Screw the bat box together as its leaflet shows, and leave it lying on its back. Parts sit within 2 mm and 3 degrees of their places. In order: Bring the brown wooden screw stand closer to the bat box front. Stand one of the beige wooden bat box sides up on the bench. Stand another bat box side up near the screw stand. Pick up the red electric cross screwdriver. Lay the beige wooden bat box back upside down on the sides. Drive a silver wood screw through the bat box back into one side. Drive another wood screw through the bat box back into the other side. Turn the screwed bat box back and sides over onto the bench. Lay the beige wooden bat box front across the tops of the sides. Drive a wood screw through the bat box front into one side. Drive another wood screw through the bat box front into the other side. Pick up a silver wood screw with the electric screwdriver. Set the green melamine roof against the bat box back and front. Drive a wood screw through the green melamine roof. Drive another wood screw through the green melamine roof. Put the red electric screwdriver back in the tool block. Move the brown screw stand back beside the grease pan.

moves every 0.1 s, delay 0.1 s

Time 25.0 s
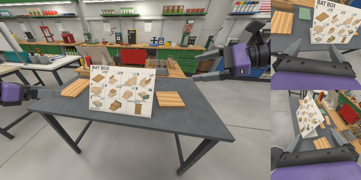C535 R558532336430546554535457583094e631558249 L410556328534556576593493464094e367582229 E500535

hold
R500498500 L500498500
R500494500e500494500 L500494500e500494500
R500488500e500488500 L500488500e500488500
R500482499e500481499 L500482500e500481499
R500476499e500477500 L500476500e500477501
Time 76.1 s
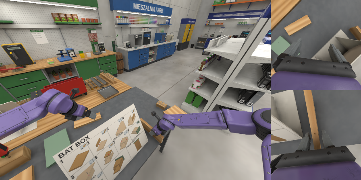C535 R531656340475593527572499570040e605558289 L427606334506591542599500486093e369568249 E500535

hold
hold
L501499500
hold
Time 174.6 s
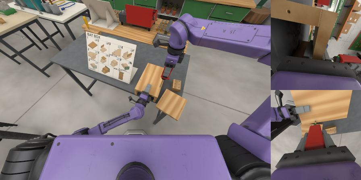C560 R544596337504600498537500593046e607534287 L525637340540500592500400500022e427639255 E500560

hold
R501515502
hold
hold
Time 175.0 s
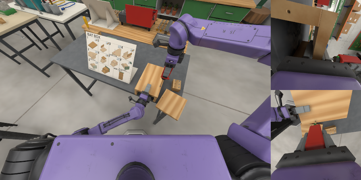C560 R544596337504600498536500593046e607534287 L525637340540500592500400500022e427639255 E500560

hold
hold
R501514501
R501514501
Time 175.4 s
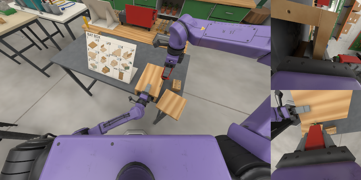C560 R544597337504600498536500593046e607534287 L524637340540500592500400500022e427639255 E500560

R501514501
hold
R501514501
hold
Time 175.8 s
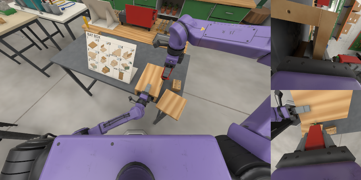C560 R544597337504600498536500593046e607534287 L524637340540500592500400500022e427639254 E500560

R501514501
hold
hold
hold
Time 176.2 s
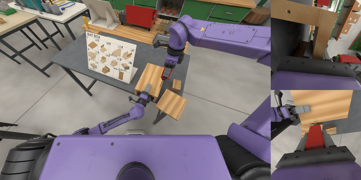C560 R544597337504600498536500593046e607534287 L524637340540500592500400500022e427639254 E500560

R501514501
hold
hold
hold
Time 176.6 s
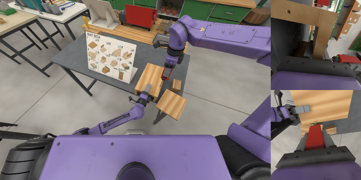C560 R544597337504600498536500593046e607534287 L524637340540500592500400500022e427639254 E500560

hold
R501514501
hold
hold
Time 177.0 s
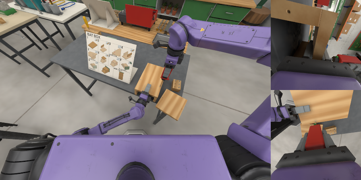C560 R544598337505600498536500593046e607534287 L525637340540500592500400500022e427639254 E500560

hold
R501514502
hold
hold
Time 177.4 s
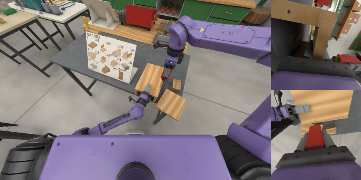C560 R544598337505600498536500593046e607534287 L525637340540500592500400500022e427639255 E500560

R501514501
hold
R501515501
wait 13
R501511501 L500500501
R501507500
R501503500 L500500500
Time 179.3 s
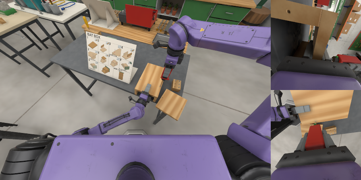C560 R544598337504600498536500593046e607534287 L525637340540500592500400500022e427639254 E500560

R501498499
R501489499
R500480499
R500478499
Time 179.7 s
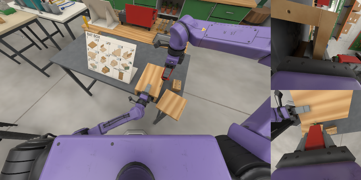C560 R544596336504600497538501593046e607533285 L524637339540500592500400500022e426638253 E500560

R499485499
hold
R500497500
hold
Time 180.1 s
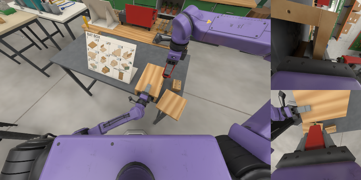C560 R544591336504600497538501593046e607532284 L524637339540500592500400500022e427638253 E500560

R500499500
hold
hold
hold
hold
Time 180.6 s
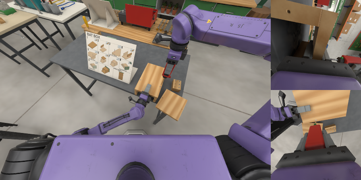C560 R544591336504600497538501593046e607532284 L524637339540500592500400500022e427638253 E500560

R518497505500500501500
R537496510501500503500 L499497499
R551499517501500504500 L497483496e499501495
R553505520 L494468492502499499500
R551509521 L488456484
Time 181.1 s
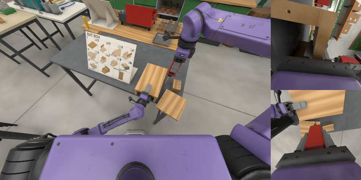C560 R556591340500600498538502593046e613535279 L524635338540500592500400500022e426639252 E500560

R550509520500500498500 L482460478504499501500
R551506518500500496500 L484472482510499514500
R550502515500500496500 L492485490516499530500e491497501
R536499510500500497500 L499494498521500541500e495497508
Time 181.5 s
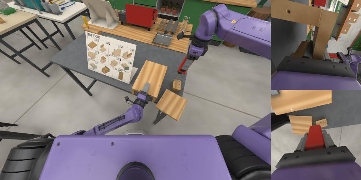C560 R575594348502600497538502593046e617538277 L519623332538500592510401496022e422638250 E500560

R519499505500500498500 L501497500522500545500
R505499501 L500497500523500545500
L498496499522499544500
L499497499522500544500e495495511
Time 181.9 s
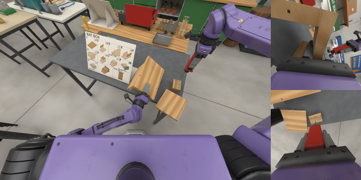C560 R581594350504600497538501593046e617538276 L519623332538500592562426474022e419637254 E500560

L500497499522500545500
L501498499522500545500
L500498499522499545500e496496510
L500498499522500545500
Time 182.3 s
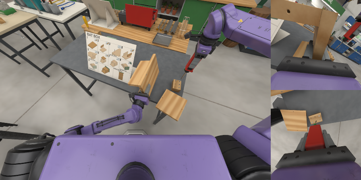C560 R581594350504600497538501593046e617538276 L519623332538500592590479463022e418635258 E500560

L499497499522500545500
L499497499522500545500e496495510
L499497500522499545500
L500498499522499545500
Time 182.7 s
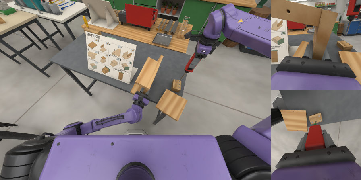C560 R582594350504600497538501593046e617538276 L519623332539500592585540465022e417633262 E500560

L500497499522499545500e498495510
L500497499522500545500
L500497499522500545500
L499497499522499545500e498495509
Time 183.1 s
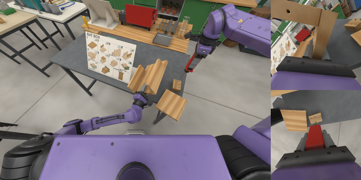C560 R582594350504600497538501593046e617538276 L519623332539500592546587481022e415631266 E500560

L499500499521499542500
L496513495514499529500
L493527491e492501492
R499498499 L490539487e492504485
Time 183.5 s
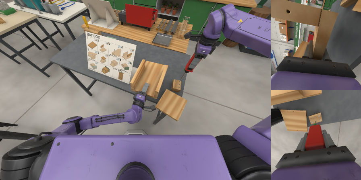C560 R581594350504600497538501593046e617538276 L518626331538499592501600500022e414630266 E500560

L490540487e493504485
L490541487e494503487
L491538488501499499500
L494526491
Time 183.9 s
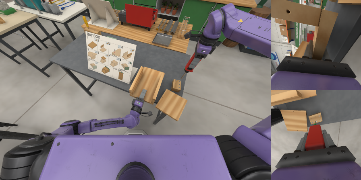C560 R581594350504600497538501593046e617538276 L515641327538499592501600500022e412632261 E500560

L497512495
hold
hold
hold
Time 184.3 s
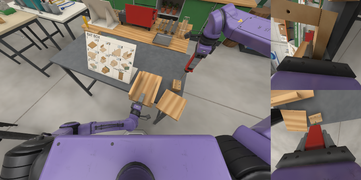C560 R581594350504600497538501593046e617538276 L514646325537500593501600500022e412632260 E500560

hold
hold
R499498498
hold
L500497499503500499500
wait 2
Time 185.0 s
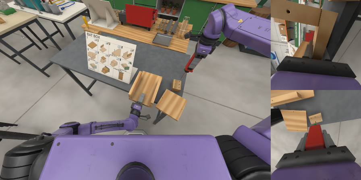C560 R581594350504600497538501593046e617538276 L514646325537499593501600501022e412632260 E500560

hold
L498506499501501500500
L496514498501501501500
L496521497
L498519498
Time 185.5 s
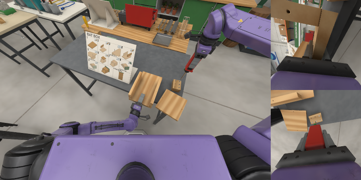C560 R581594350504600497538501593046e617538276 L513649325538500592500600500022e411632261 E500560

L501513499502500499500
L502506500503500498500
hold
hold
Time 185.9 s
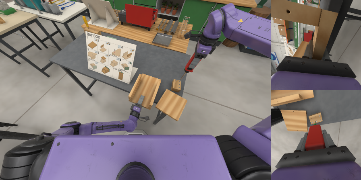C560 R581594350504600497538501593046e617538276 L513654325538499592500600501022e413632261 E500560

hold
L499499499500500500528
hold
hold
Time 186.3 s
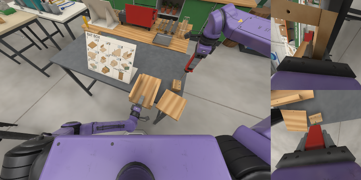C560 R581594350504600497538501593046e617538276 L514654325538499592500600501049e413632261 E500560

hold
L500501500
hold
hold
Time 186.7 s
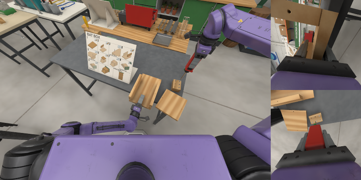C560 R581594350504600497538501593046e617538276 L514654325538499592500600501050e413632261 E500560

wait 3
L499500500
L499501500
hold
L500500500
Le500501497
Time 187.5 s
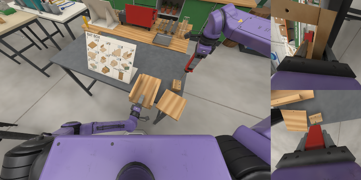C560 R581594350504600497538501593046e617538276 L513655325538499592500600501050e413632261 E500560

hold
hold
L491500480
L482500460
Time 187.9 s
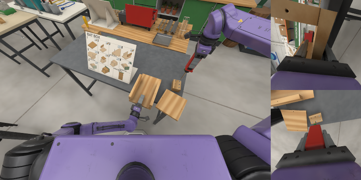C560 R581594350504600497538501593046e617538276 L514655325538499592500600501050e412632260 E500560

L477501447e475497472
L479499451500500500500e478497472
L486496467
L493493483500500500460
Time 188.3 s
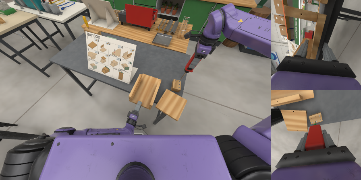C560 R581594350504600497538501593046e617538277 L507655309538499592500600501050e405631251 E500560

L498492495500500500460
L500492499500500500465
L503494505
L505497512
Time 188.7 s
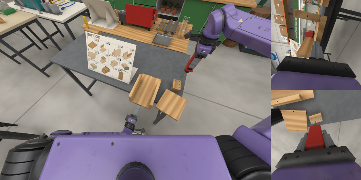C560 R581594350504600497538501593046e617538276 L506652306539500592500600500000e403631250 E500560

L509499521
L512500527
R500499500 L514499532e514503515
L515499535
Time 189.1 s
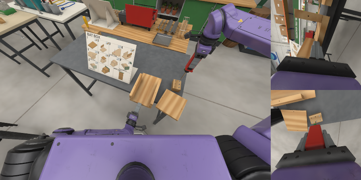C560 R581594350504600498538501593046e617538277 L509652313539499592500600501000e408632256 E500560

L515499536
L515500535
L514500536
L513500533e516500516
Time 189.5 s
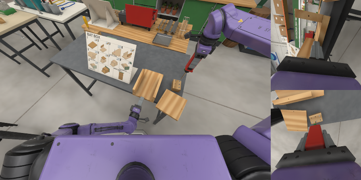C560 R581594350504600497538501593046e617538277 L514651326538499592500600501000e413632262 E500560

L510500523
L506500512
hold
hold
